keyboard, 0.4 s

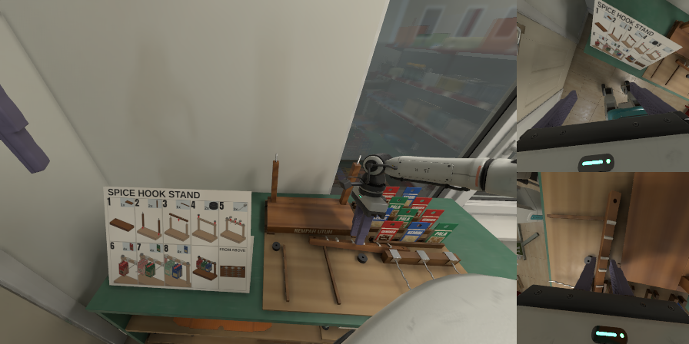R 334 543 375, -4 97 -26, 11 26 96, 33. L -303 104 135, 0 100 0, 87 0 50, 128. Base. Head -30 36. Camera 1383, 0 59 81, 100 0 0

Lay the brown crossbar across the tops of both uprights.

R> d7 f2 w1 k4 e1
